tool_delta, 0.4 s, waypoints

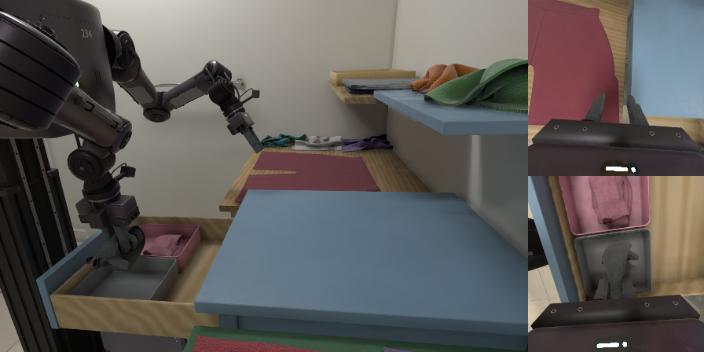R -337 372 623, 2 99 12, 98 0 -17, 17. L -27 251 988, 52 83 -19, -14 -14 -98, 40. Base. Camera 510, -1 33 94, 100 4 0

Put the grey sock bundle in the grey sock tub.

R497492524500500500495 L500500500500500500500
